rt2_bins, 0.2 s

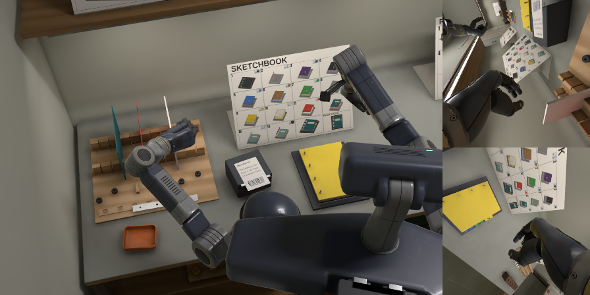R 621 19 290, -10 -65 -75, 73 47 -50, 9, tips 15 30 124, 15 64 126, 6 44 74, -10 40 66, -21 39 60. L 500 549 218, 86 29 -42, -34 94 -5, 12, tips 15 -33 124, 24 -60 125, 6 -61 126, -10 -40 66, -22 -39 59. Base. Camera -494 141 1422, 61 18 -77, 23 -97 -4

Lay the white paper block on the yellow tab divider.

0 128 128 128 128 128 128 231 128 128 128 128 128 128 128 128 128 128 128 128 128 128 128 125 150 121 128 128 128 222 128 128 128 128 128 128 128 128 128 128 128 128 128 128 128 128 128 128
